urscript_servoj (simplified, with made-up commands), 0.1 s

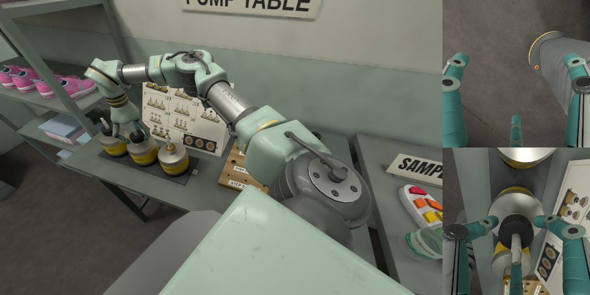R joints 96 25 -103 62 -111 100 -80, 631 -204 118, 0 0 -100, -8 -100 0, 60, tips 0 -38 147, 33 19 147, -33 19 146. L joints 99 84 -83 135 -122 125 -63, 301 384 188, 0 0 -100, 33 -95 0, 142, tips 0 82 147, 71 -41 147, -71 -41 147. Torso joints 445. Base. Head -50 48. Camera 77 -59 566, 43 -52 -74, -77 -64 0
right: servoj([1.6707, 0.4294, -1.7977, 1.0747, -1.9429, 1.7420, -1.3994])
right: rq_move(147)
right: set_thumb([0.000, -0.038, 0.147])
right: set_index([0.033, 0.019, 0.147])
right: set_middle([-0.033, 0.019, 0.146])
left: servoj([1.7269, 1.4738, -1.4548, 2.3523, -2.1323, 2.1804, -1.1055])
left: rq_move(0)
left: set_thumb([0.000, 0.082, 0.147])
left: set_index([0.071, -0.041, 0.147])
left: set_middle([-0.071, -0.041, 0.147])
set_torso([0.445])
set_base([0.000, 0.000, 0.0000])
set_head([-0.8770, 0.8361])

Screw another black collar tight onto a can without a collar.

right: servoj([1.6922, 0.4245, -1.8492, 1.0738, -1.8870, 1.7055, -2.0179])
set_base([0.000, 0.000, 0.0001])
